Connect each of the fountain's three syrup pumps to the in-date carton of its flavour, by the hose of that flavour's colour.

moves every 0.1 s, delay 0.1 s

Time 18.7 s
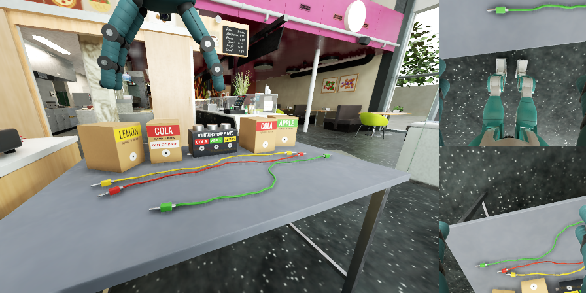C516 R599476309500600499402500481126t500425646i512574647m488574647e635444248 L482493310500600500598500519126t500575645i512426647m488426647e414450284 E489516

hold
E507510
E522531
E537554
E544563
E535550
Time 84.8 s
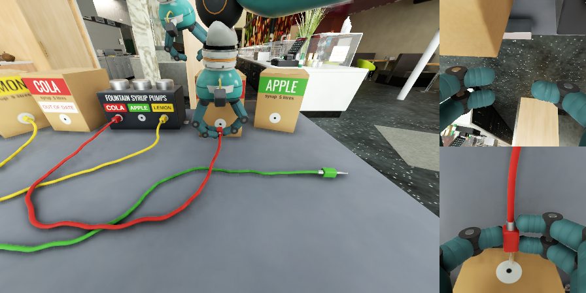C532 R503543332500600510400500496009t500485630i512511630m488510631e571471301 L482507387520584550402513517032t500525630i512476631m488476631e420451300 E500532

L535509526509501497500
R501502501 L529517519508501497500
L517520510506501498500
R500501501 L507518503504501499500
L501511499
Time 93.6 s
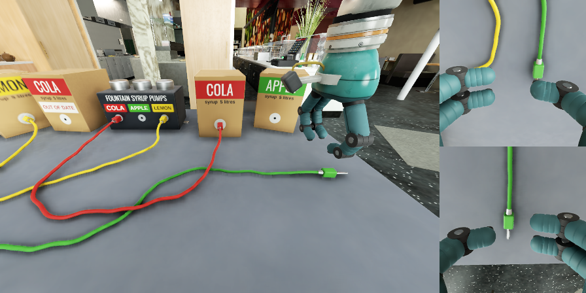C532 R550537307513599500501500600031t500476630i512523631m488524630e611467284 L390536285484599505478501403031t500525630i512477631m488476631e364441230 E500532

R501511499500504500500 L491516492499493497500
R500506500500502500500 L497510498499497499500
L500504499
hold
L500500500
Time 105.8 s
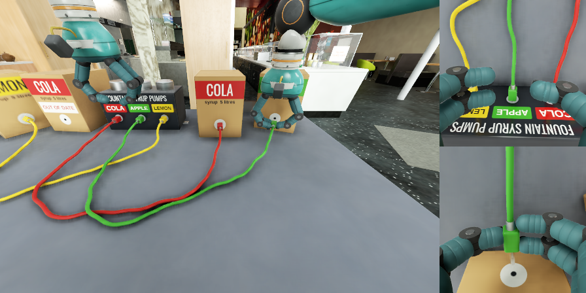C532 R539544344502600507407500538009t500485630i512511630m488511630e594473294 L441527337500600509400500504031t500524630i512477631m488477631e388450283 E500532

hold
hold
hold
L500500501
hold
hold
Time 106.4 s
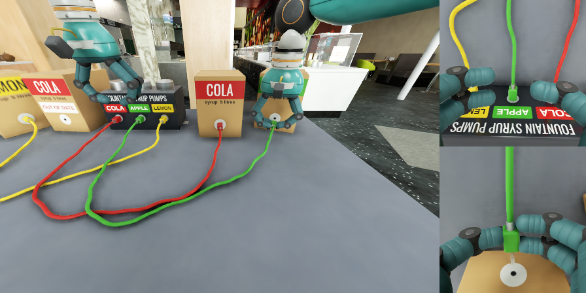C532 R539544344502600507407500538009t500485630i512511630m488511631e594473294 L441527337500600510400500505031t500524630i512477631m488477631e388450283 E500532

R502500505501500499500
R503499509502500499500
R503499509
R502500507
R502500505
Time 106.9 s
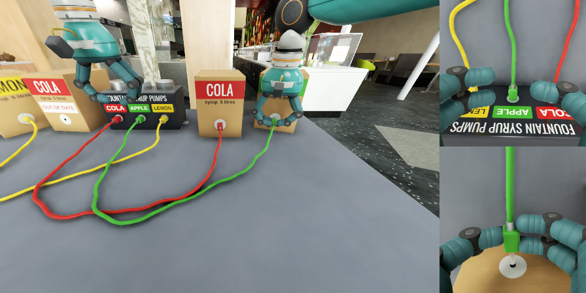C532 R540544347503600509407500538009t500485630i512511630m488511631e593473294 L442527337500600510400500505031t500524630i512477631m488477631e388451283 E500532

R502500505
R503500507
R503500507
R503499507
hold
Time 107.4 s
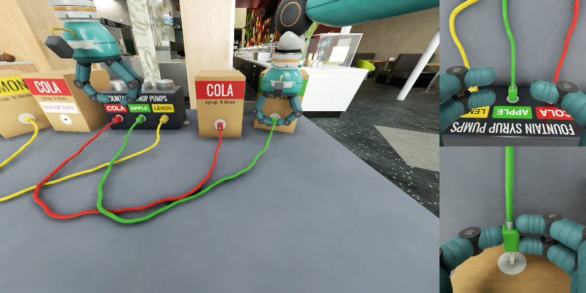C532 R541544349503600508407500537009t500485630i512511630m488510631e592474295 L442527337500600510400500505031t500524630i512477631m488477631e388451283 E500532

hold
hold
hold
hold
hold
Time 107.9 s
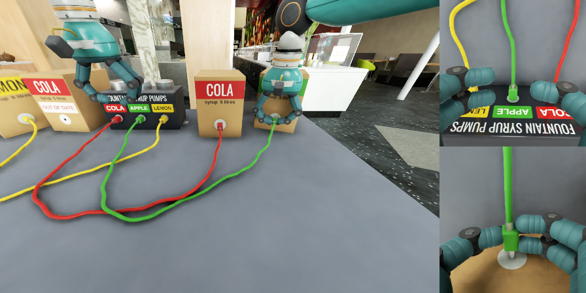C532 R542544350503600509407500538009t500485630i512511629m488511631e592473294 L442527337500600510400500505031t500524630i512477631m488477631e388450283 E500532

R497500494
R495500488
R496501490
R499502497
R501502501
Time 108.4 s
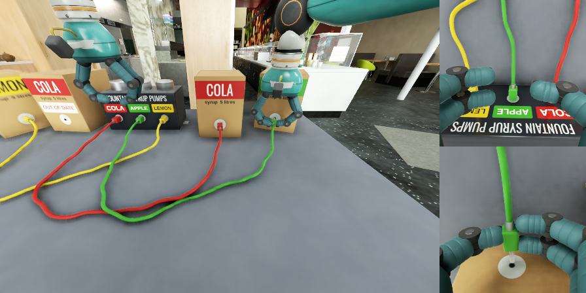C532 R540544347503600509407500538009t500485630i512511629m488510631e593474294 L442527337500600510400500505031t500524630i512477631m488477631e388450283 E500532

R501501503
R501500504
R501499504
R502499504
R502500505
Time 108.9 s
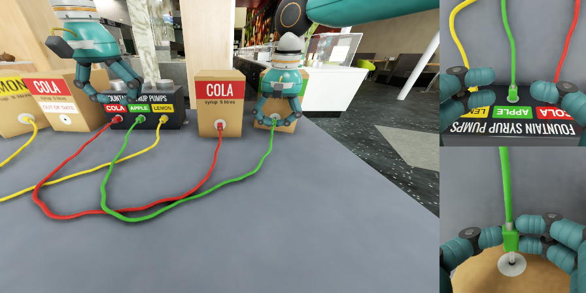C532 R541545349503600509407500538009t500485630i512511629m488510631e592474294 L442527337500600510400500505031t500524630i512477631m488477631e388451283 E500532

R502500506
R503500507i500482487m500486491
hold
hold
hold
R504500509
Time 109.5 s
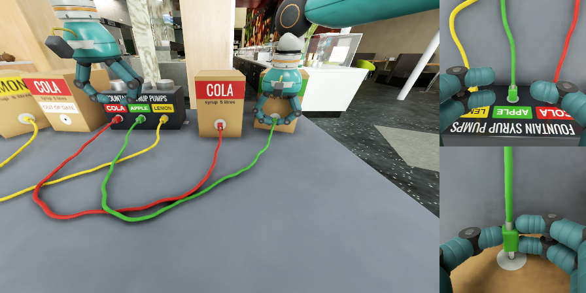C532 R542545351503600508407500537009t500485630i512511630m488510631e592474295 L442527337500600510400500505031t500524630i512477631m488477631e388451283 E500532

R506499516501500499500
R506498517
R507497516502500499500
R506497516t500520485i500485491m500486490
R504497514502500500500
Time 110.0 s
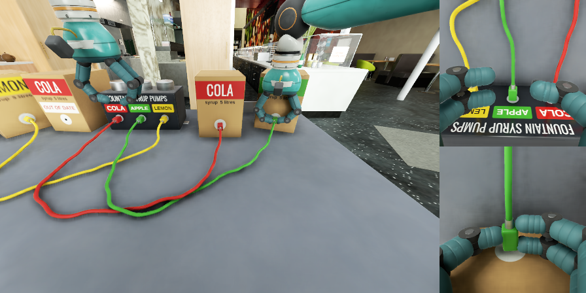C532 R544545355504600509407501537009t500484630i512510629m488510631e590474296 L442527337500600510400500505031t500524630i512477631m488477631e388451283 E500532

hold
R503497512e498494502
R501498507
R499498502
R498498501
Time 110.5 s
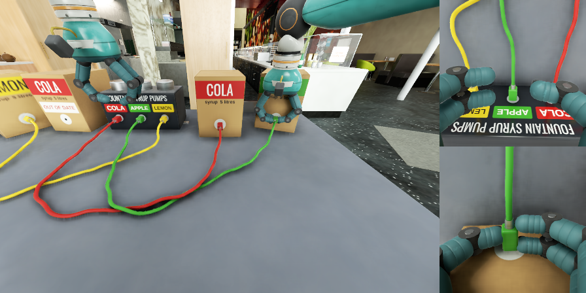C532 R544545355505599510407501537009t500484630i512510629m488510631e590473296 L441527337500600510400500505031t500524630i512477631m488477631e388450283 E500532

R498498500
hold
hold
hold
R499498500
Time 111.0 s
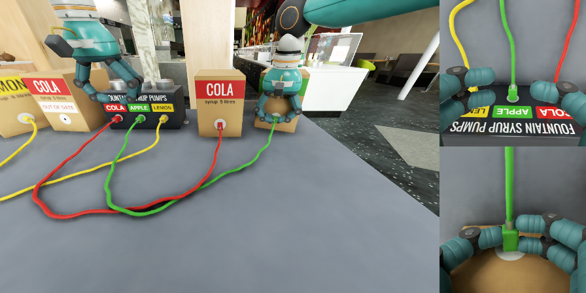C532 R543545354505599510407500537009t500485630i512511630m488510631e591473295 L441527337500600510400500505031t500524630i512477631m488477631e388450283 E500532

R500500500
hold
hold
hold
R500500500
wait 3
Rt500518488
Rt500509494i500492496m500493496
Rt500499500i500499500m500499500
Rt500498500i500502500m500501500
Rt500497500i500503500m500503500
Rt500497500i500505500m500504500
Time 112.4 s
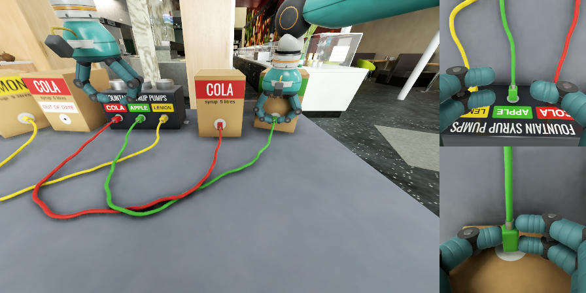C532 R543545354504599510407500537011t500483630i512511630m488511631e590473295 L442527337500600510400500505031t500524630i512477631m488477631e388450283 E500532

Rt500492500i500509500m500510499
Rt500495499m500511499
Rm500511499
Rm500508500
Rt500501500m500504500
